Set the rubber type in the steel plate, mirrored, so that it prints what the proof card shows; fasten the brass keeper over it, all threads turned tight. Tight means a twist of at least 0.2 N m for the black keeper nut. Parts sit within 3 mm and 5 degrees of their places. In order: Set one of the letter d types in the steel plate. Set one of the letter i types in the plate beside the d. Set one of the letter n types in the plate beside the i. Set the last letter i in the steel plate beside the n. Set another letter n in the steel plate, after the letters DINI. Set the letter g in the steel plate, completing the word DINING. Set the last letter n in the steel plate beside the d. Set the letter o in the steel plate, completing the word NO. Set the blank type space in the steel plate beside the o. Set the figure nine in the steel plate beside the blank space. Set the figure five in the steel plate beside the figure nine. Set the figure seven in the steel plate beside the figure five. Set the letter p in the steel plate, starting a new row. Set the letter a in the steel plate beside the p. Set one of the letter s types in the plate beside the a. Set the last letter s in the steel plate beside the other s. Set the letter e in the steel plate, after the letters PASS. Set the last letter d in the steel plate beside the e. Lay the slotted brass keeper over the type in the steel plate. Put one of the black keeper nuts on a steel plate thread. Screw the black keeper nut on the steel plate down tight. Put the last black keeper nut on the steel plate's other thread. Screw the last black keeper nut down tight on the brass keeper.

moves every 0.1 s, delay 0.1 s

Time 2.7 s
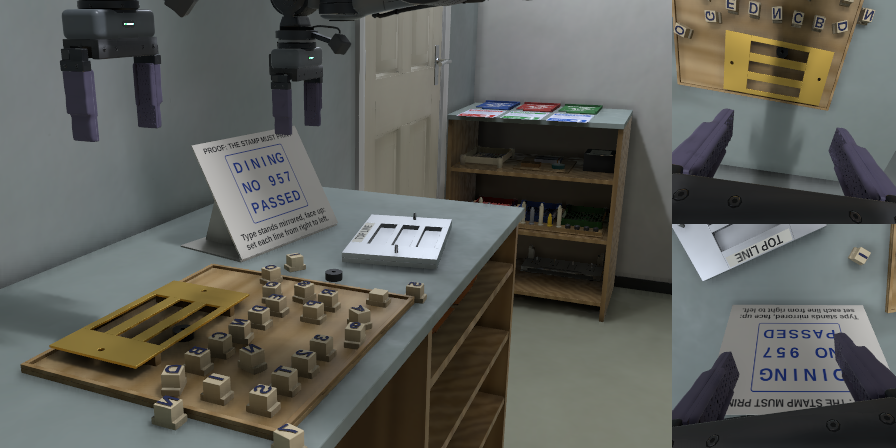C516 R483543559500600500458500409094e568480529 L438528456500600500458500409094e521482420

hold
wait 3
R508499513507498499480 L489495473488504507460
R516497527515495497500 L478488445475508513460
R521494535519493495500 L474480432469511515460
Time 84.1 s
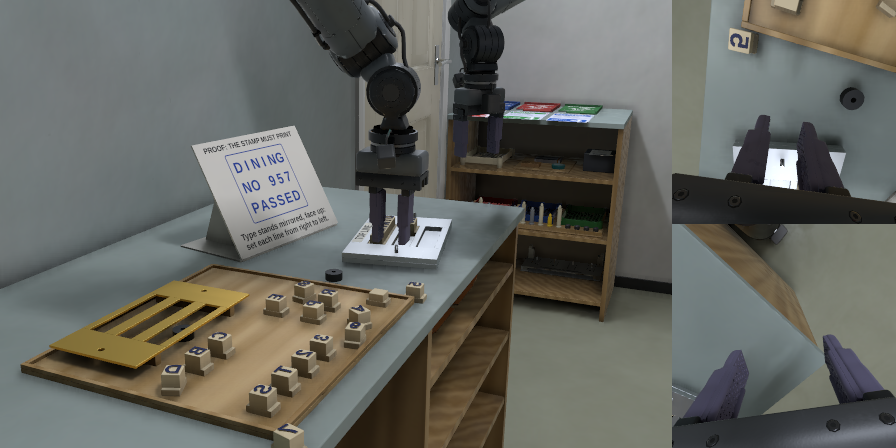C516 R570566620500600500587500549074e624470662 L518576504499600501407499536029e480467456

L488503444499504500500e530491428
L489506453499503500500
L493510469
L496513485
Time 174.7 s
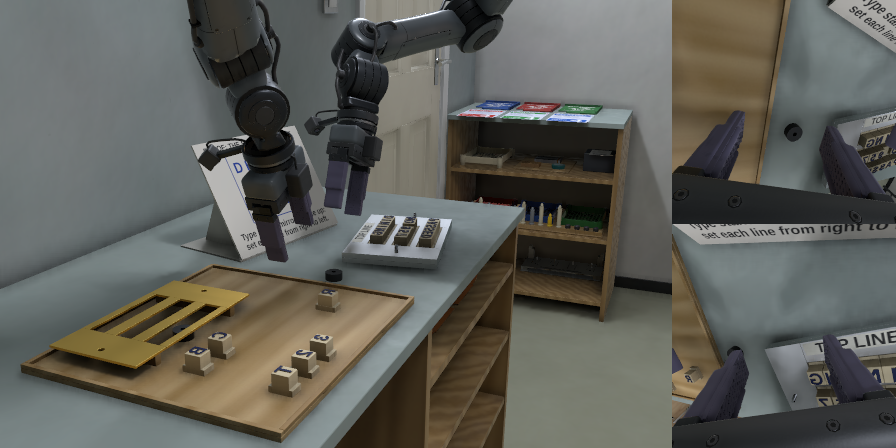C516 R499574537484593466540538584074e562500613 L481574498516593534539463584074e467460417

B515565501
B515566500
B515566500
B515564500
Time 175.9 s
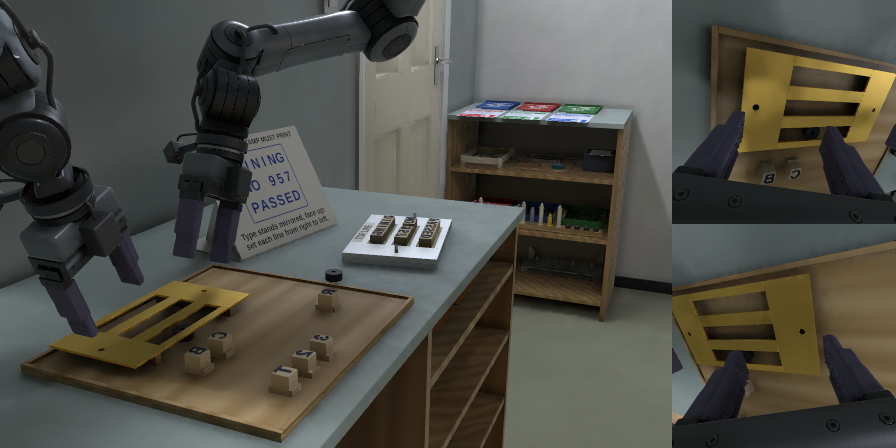C516 R453574479484593466539538584074e517500555 L435574439515593534539463584074e422460359

hold
hold
hold
hold
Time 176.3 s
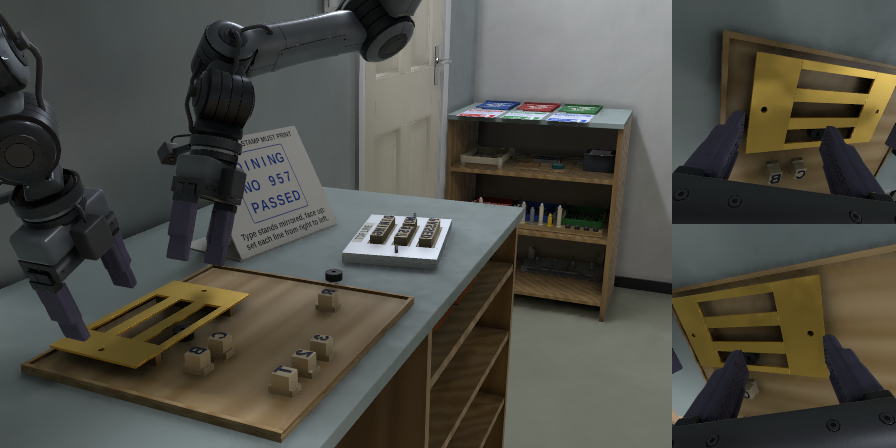C516 R453574478484593466539537584074e515500554 L434574438516593534539462584074e421460357

R500505501 L499505500
R500511502 L500511502
R500516503 L501516503
R499518502 L500518502
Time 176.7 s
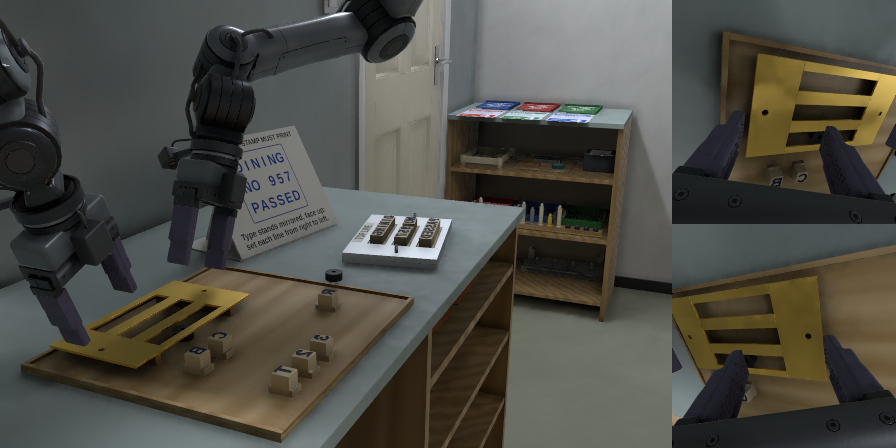C516 R453576478484593466539538584074e516501554 L434576438516593534539463584074e421462358

R500515500500501500500 L499515501
R500510499 L500510501
R499505497 L502505504
R497501494 L503502506
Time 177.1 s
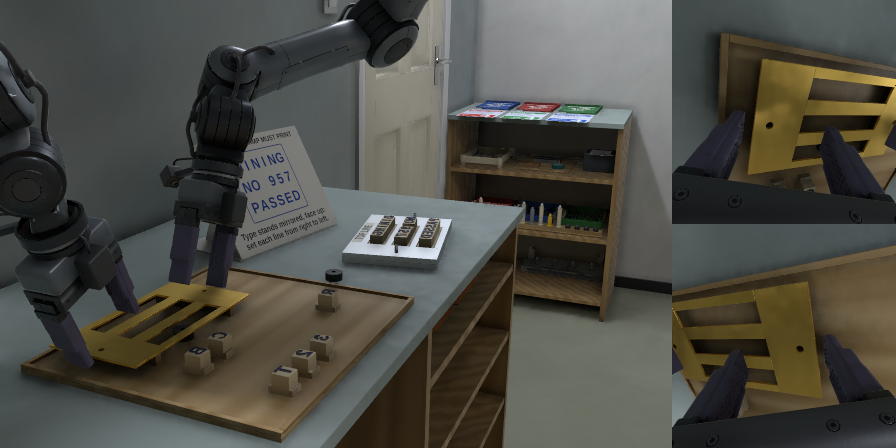C516 R452583478484593466540537584074e517503552 L434583439516593534539462584074e421466361

R496500493 L502500506
R496500494 L502499505
R497499494 L503499506
R496497493 L503497507
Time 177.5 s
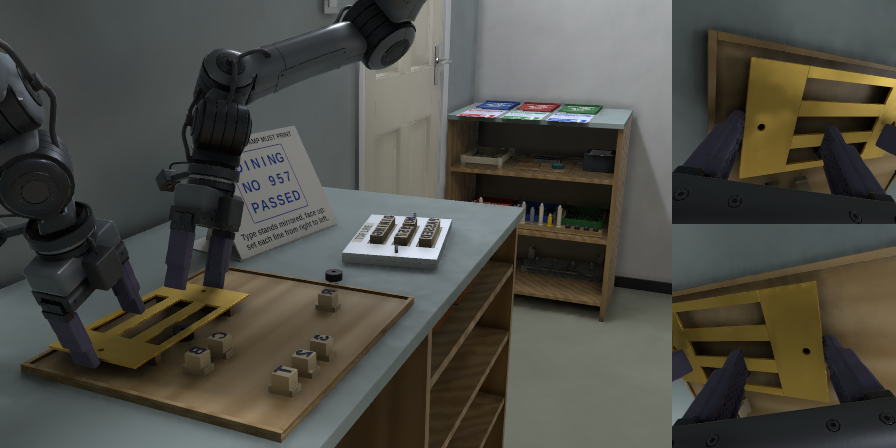C516 R451584476484593467540537584075e515503550 L435583441515593533539463584075e420467363

R497493493 L503493507
R497487493 L503488507
R496481494498499501500 L503482507
R497478495498498501500 L506478507502498499500
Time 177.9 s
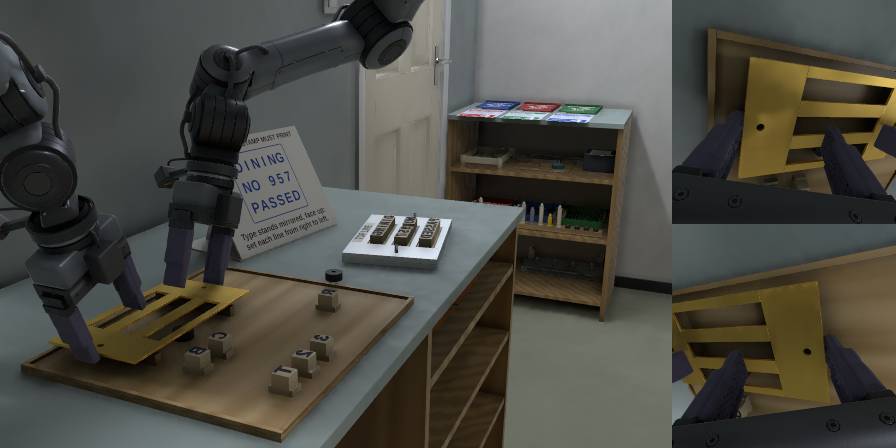C516 R451582476485594468540535584076e514503550 L435581441515594532539465585077e420465363

R504478496497495501500 L516479507502495499500
R512481497497492501500 L526482507503492499500e503497492
R517488498497492501500 L532489508503491499500
R516494498498492501500 L531494508503492499500
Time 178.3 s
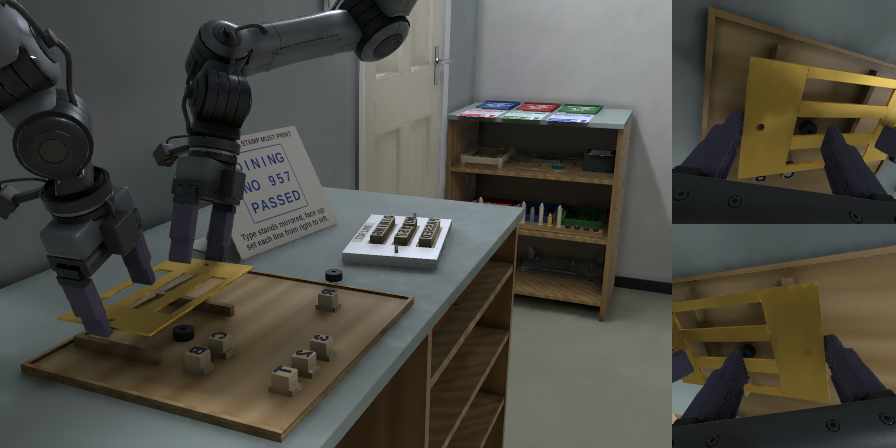C516 R454574477488594467534535587076e514500553 L441574441512594533533465588077e421463359

R514497497498493501500 L527497508503494498500
R511497496497495501500 L521497508503495498500
R508498495497497501500 L516497508503497499500
R505498494 L511497508
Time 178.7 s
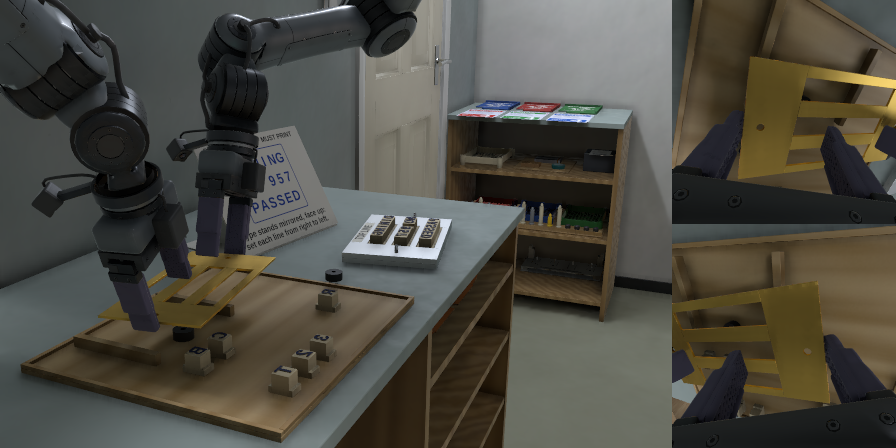C516 R461573479491594466525535590077e517499557 L451573441509594534524465591077e422466358

R502498493
L503497507
hold
hold
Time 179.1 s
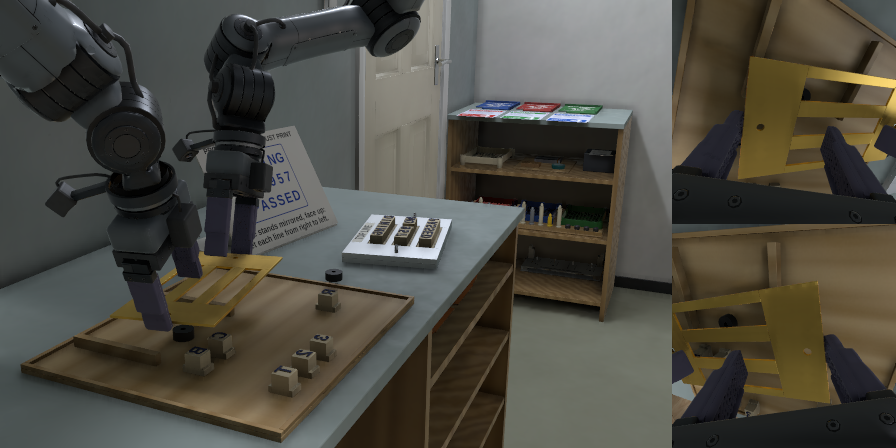C516 R463573479491594466524535591077e518498557 L454573442508594534523465591077e422466359

B499497500
B498491500
B496483500
B494474500
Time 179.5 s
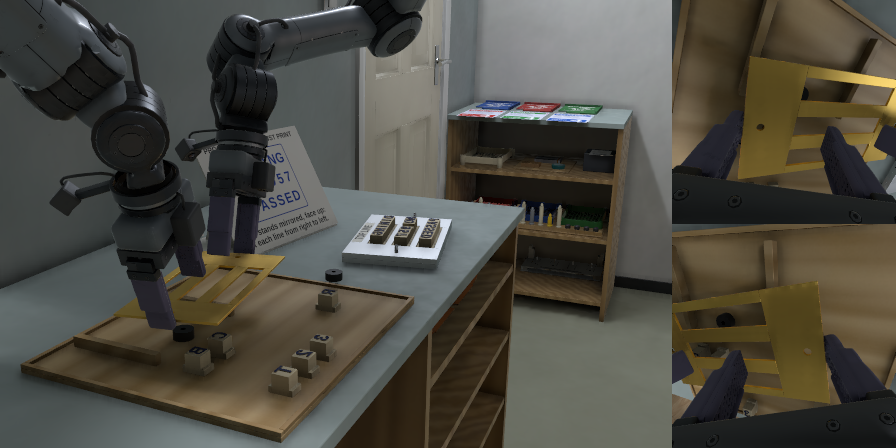C516 R464573481491594466524535591077e519499559 L455573443508594534523465591077e423466360

B492466500
B490458500
B488451500
B487446500
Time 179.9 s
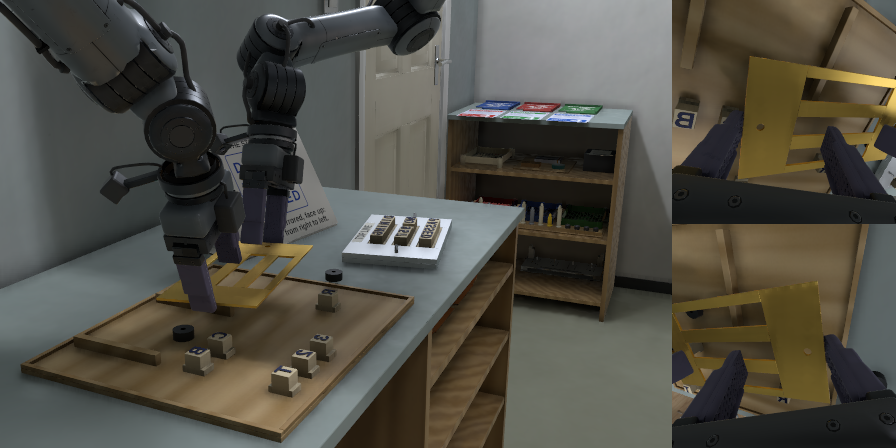C516 R475573494491594466524535591077e528499570 L465573456508594534523465591077e432466371

B486441500
B485437500
B484434500
B483434500
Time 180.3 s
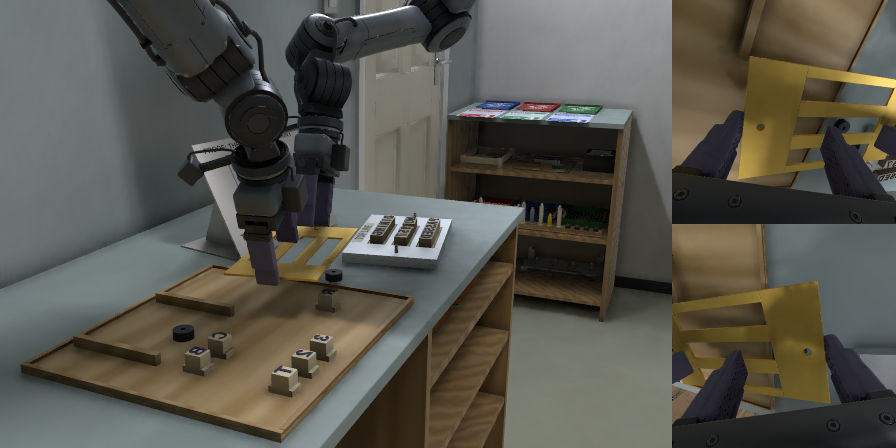C516 R492573515491594466524535591077e544499591 L482573478508594534523465591077e449466392

B484434500
B484435500
B485437500
B486440500
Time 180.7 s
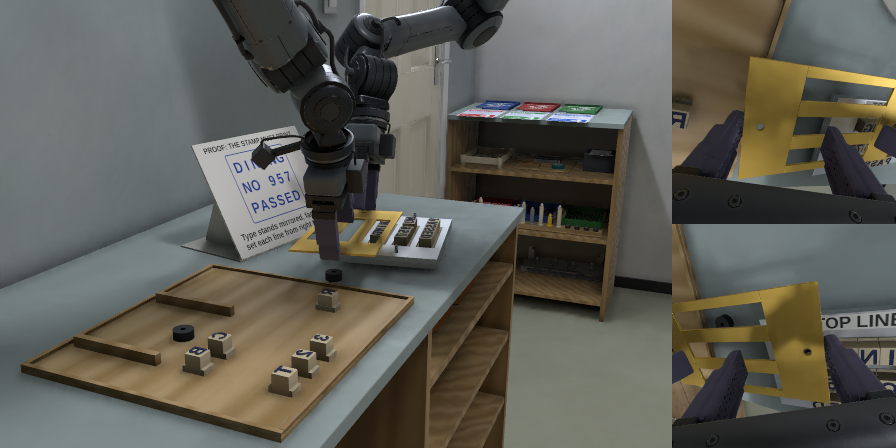C516 R511573539491594466524535591077e563499614 L501573502508594534523465591077e468467416

B487445500
B488451500
B489458500
B491465500
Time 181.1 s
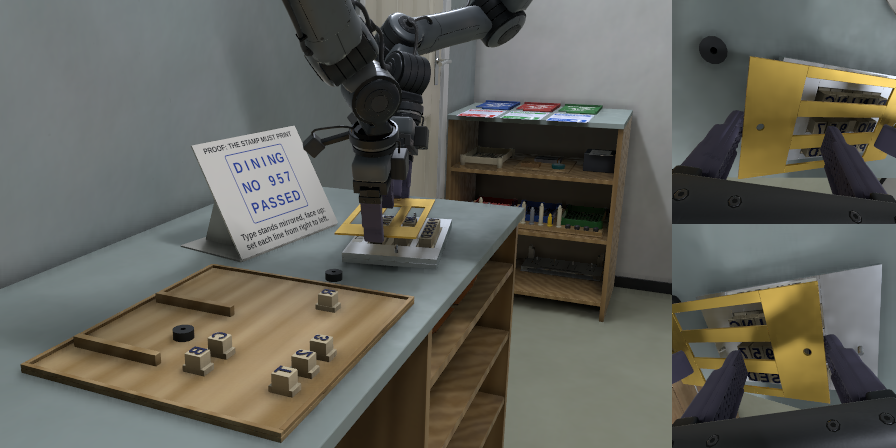C516 R526573558491594466524535591077e579498634 L517573521508594534523465591077e483467436

B494473500
B496481500
B498490500
hold
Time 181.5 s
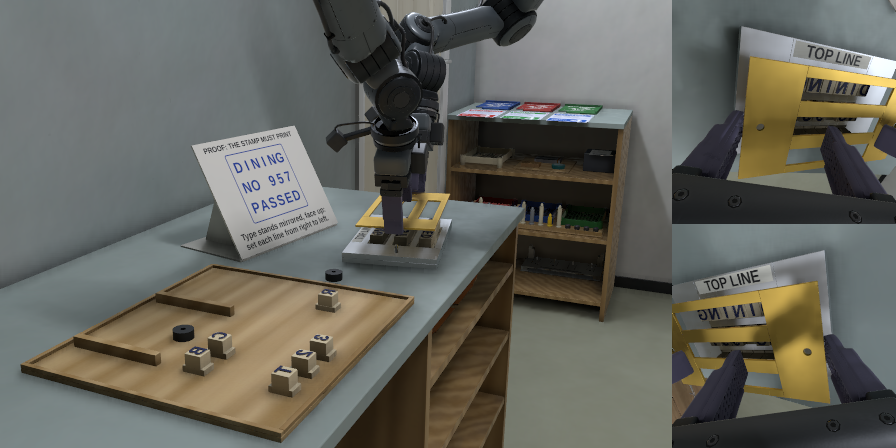C516 R533573567491594466524535591077e587499644 L523573530508594534523465591077e491467446

hold
R497497492
hold
hold
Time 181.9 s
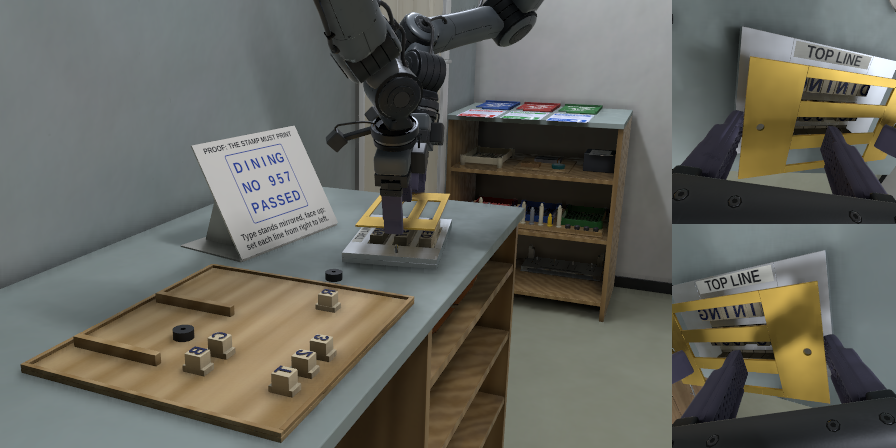C516 R532573566491594466524535591077e587498645 L523573529508594534523465591077e492467446

hold
hold
R498500493 L502499507
R498502493 L502502507
R499505492 L502505506
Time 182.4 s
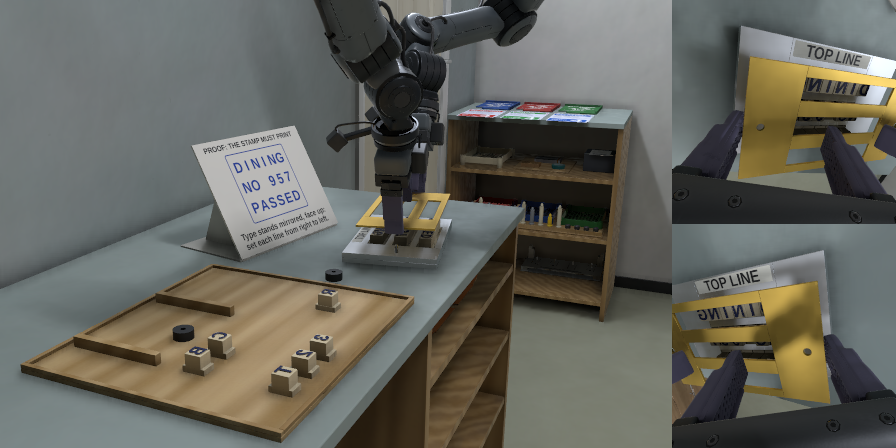C516 R532573567491594466524535591077e587499645 L523573529508594534523465591077e492467446

R498508492497499501500 L502507506
R498509492 L502508506
R498508493 L502508506
R498507493 L502507507
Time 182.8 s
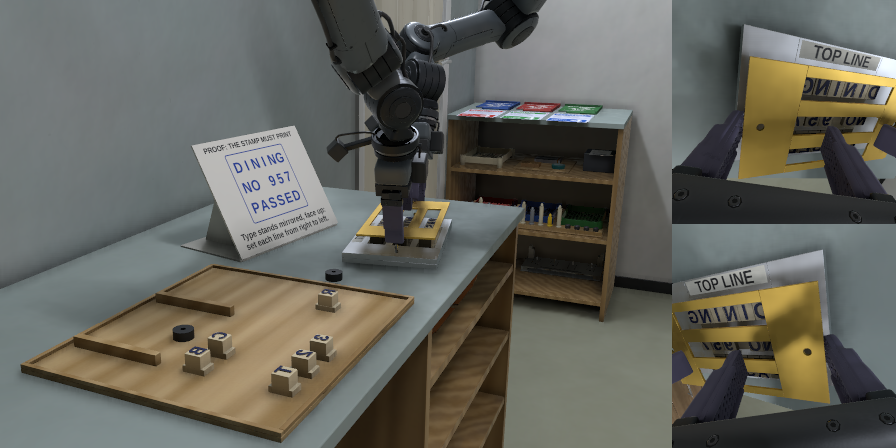C516 R532578566492594466523535591077e588500644 L523577529508594534523465591077e492469447

R498506493 L502506507
R499504493 L502503507
R499501493 L502501507
R498499493
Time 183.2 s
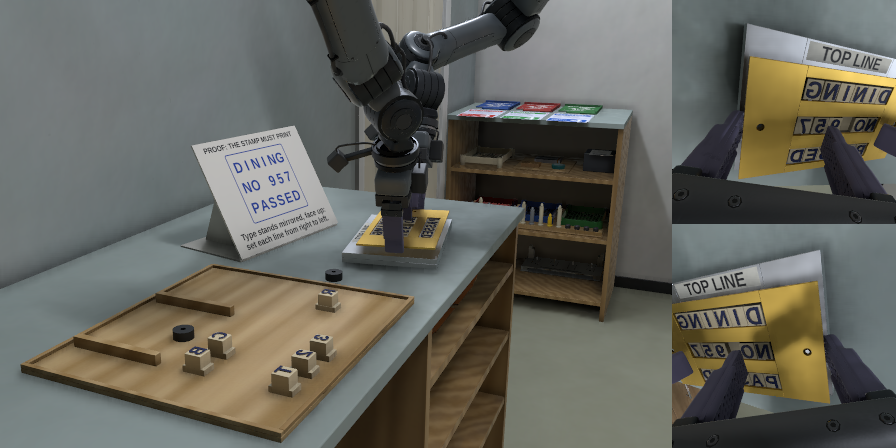C516 R532581566492594466523535591077e589501643 L523581529508594534523465591077e493471448

R498498493
hold
L502497507503500499500
L502498507
R498499493 L501499507
R498501493 L501501507
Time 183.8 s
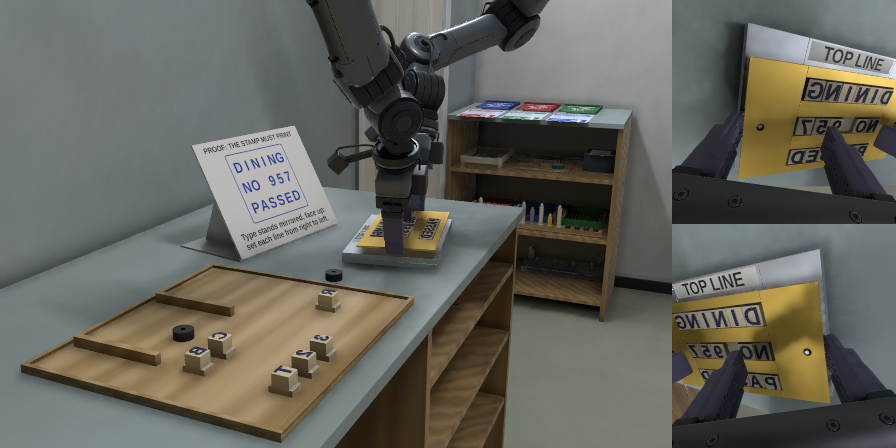C516 R533582566492594466523535591076e589501643 L523581529508594534522465591077e493471448

R499502493 L502502507
R499502493 L502501507
R499500495 L501499505
R499499497 L500498503
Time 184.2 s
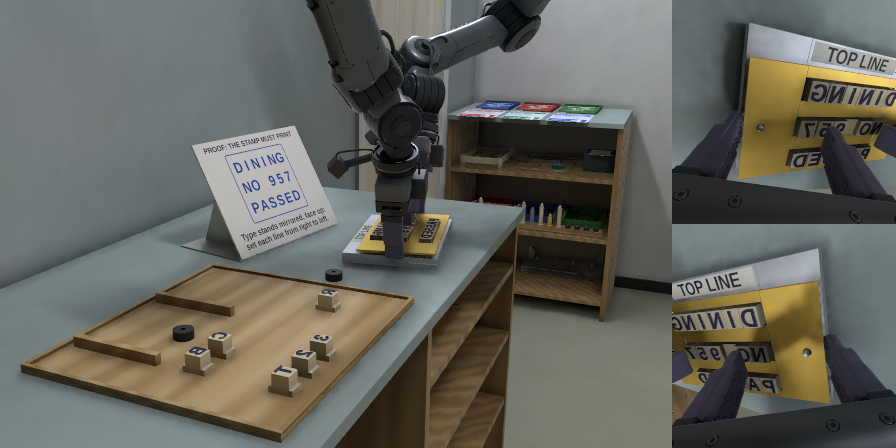C516 R533583566491594466523535591076e589501643 L523583529508594534522465591077e493472448

R499499498 L500498501
R500498500 L500498500
L500498499501500500500
R500499501 L500498499
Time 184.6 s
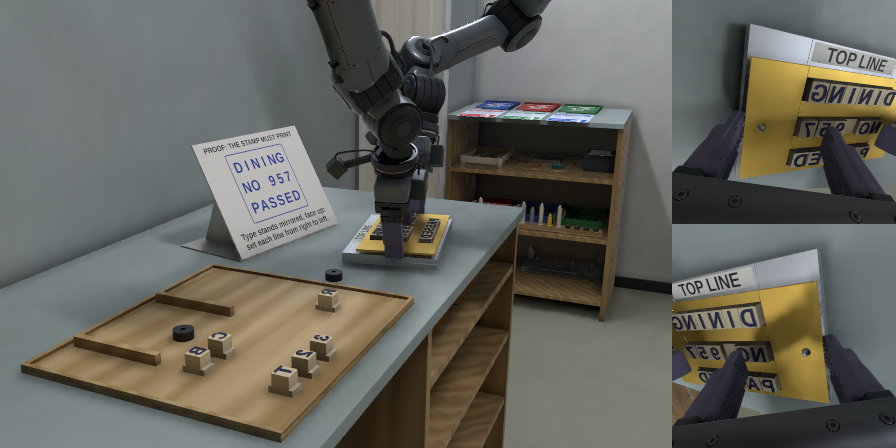C516 R533583567491593465523537590075e590501643 L523583529509593536522463590075e494472447

R500499501 L500498499
R500499502 L499500498
R501499503 L499500496
R501497505 L499497495500500500461
